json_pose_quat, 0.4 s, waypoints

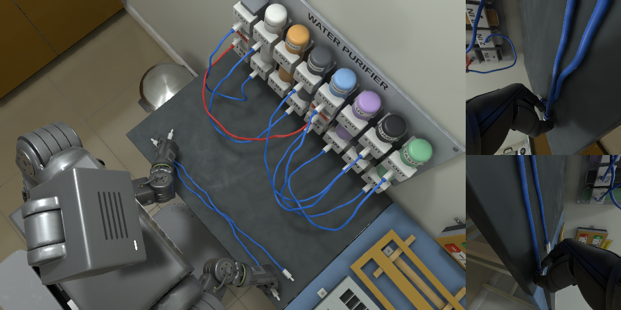R 228 -296 14, -12 -73 -67, 99 -16 0, 4, tips 13 28 104, 13 50 105, 6 38 53, -9 36 47, -18 35 43. L 261 247 12, -9 74 -67, -99 -12 1, 4, tips 12 -27 105, 15 -49 106, 6 -37 57, -8 -34 51, -17 -33 46. Base. Camera 183 -177 1286, 17 19 -97, 74 -67 0
{"right": {"position": [0.228, -0.296, 0.014], "rotation": [0.263, 0.694, 0.594, -0.310], "gripper": 0.004, "thumb": [0.013, 0.028, 0.104], "index": [0.013, 0.050, 0.105], "middle": [0.006, 0.038, 0.053], "ring": [-0.009, 0.036, 0.047], "little": [-0.018, 0.035, 0.043]}, "left": {"position": [0.261, 0.247, 0.012], "rotation": [0.269, -0.682, 0.607, 0.307], "gripper": 0.004, "thumb": [0.012, -0.027, 0.105], "index": [0.015, -0.049, 0.106], "middle": [0.006, -0.037, 0.057], "ring": [-0.008, -0.034, 0.051], "little": [-0.017, -0.033, 0.046]}, "base": [0.000, 0.000, 0.000]}

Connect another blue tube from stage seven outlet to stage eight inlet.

{"right": {"position": [0.234, -0.295, 0.046], "rotation": [0.307, 0.679, 0.610, -0.269], "gripper": 0.000, "thumb": [0.015, 0.039, 0.100], "index": [0.015, 0.039, 0.101]}, "left": {"position": [0.268, 0.246, 0.042], "rotation": [0.295, -0.665, 0.626, 0.280], "gripper": 0.000, "thumb": [0.014, -0.041, 0.101], "index": [0.016, -0.035, 0.101], "middle": [0.006, -0.037, 0.054], "ring": [-0.008, -0.034, 0.049], "little": [-0.017, -0.033, 0.044]}}
